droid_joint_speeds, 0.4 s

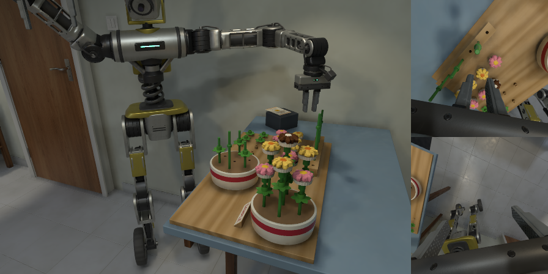R joints -25 141 52 80 -46 108 -149, 401 -268 552, 0 0 -100, 0 -100 0, 110. L joints 98 74 -102 73 -87 87 -8, 435 531 231, 0 0 -100, -10 -99 0, 22. Torso joints 471. Base. Camera 1354 -16 572, -90 16 -40, 19 98 -4

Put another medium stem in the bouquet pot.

[0.00, 0.00, 0.00, 0.00, 0.00, 0.00, 0.00, 0.00, -0.12, 0.05, 0.01, -0.39, 0.03, -0.08, -0.44, 0.80, 0.000, 0.000, 0.000, 0.000]
